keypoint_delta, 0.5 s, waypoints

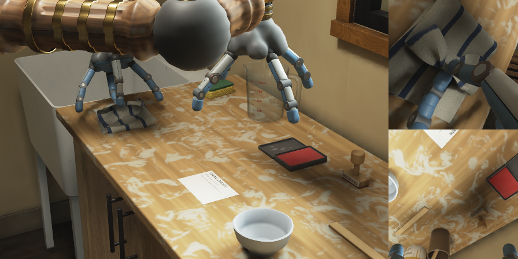R 124 518 1275, 0 100 0, 89 0 47, 195, tips 0 -136 159, 138 0 162, 0 138 162, -138 0 162. L -215 689 1691, 21 77 -60, 26 -64 -73, 0, tips 0 3 178, 115 0 177, 0 -17 177, -115 0 177. Camera 1635, 0 42 91, 100 1 0

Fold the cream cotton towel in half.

R500500499500500500500501500t500500500i500500500m500501500r500500500 L493512520500497498503492491t500487491i501500500m500517490r499500500
